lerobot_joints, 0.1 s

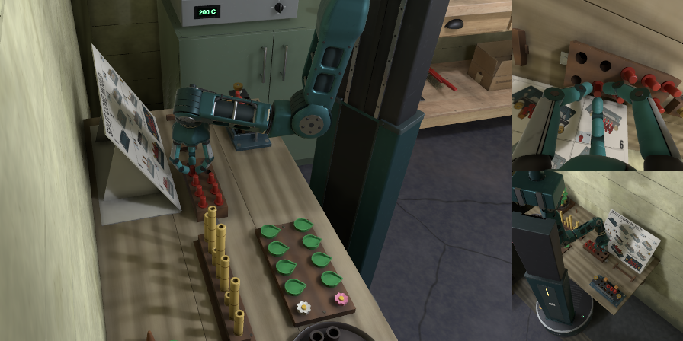R joints 45 0 100 -40 -94 -100, 256 -265 884, 0 0 -100, 64 77 0, 20, tips 0 -18 153, 16 9 152, -15 9 152. Torso joints 811. Base. Camera 910 544 1741, -57 -51 -64, -70 71 6
{"j1.pos": 44.8, "j2.pos": 0.1, "j3.pos": 100.0, "j4.pos": -39.7, "j5.pos": -94.3, "j6.pos": -100.4, "grip.pos": 13, "thumb_x.pos": 0.0, "thumb_y.pos": -18.5, "thumb_z.pos": 152.7, "index_x.pos": 15.8, "index_y.pos": 9.1, "index_z.pos": 152.1, "middle_x.pos": -15.4, "middle_y.pos": 8.9, "middle_z.pos": 152.0, "t1.pos": 811.4, "forward.pos": 0.0, "left.pos": 0.0, "turn_left.pos": 0.0}

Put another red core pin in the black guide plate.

{"j1.pos": 44.8, "j2.pos": 0.1, "j3.pos": 100.0, "j4.pos": -39.7, "j5.pos": -94.3, "j6.pos": -100.4, "grip.pos": 8, "thumb_x.pos": 0.0, "thumb_y.pos": -12.5, "thumb_z.pos": 152.7, "index_x.pos": 11.8, "index_y.pos": 7.1, "index_z.pos": 153.1, "middle_x.pos": -12.4, "middle_y.pos": 6.9, "middle_z.pos": 153.0, "t1.pos": 811.4, "forward.pos": 0.2, "left.pos": 0.0, "turn_left.pos": 0.0}
